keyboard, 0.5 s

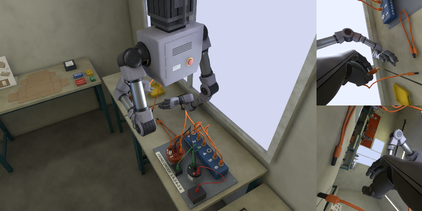R -41 1040 1259, -96 12 26, -29 -30 -91, 30, tips 15 24 124, 23 70 125, 5 69 125, -11 40 66, -27 37 59. L -127 843 1191, 9 61 79, -98 -8 18, 8, tips 14 -45 123, 22 -68 125, 5 -67 125, -12 -43 56, -28 -40 50. Base. Camera 1983, -4 64 77, 100 6 0

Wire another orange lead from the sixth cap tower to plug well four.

R> d3 r1 i1 e1 j1 x1 L> d14 r28 s7 i3 e9 l4 x8
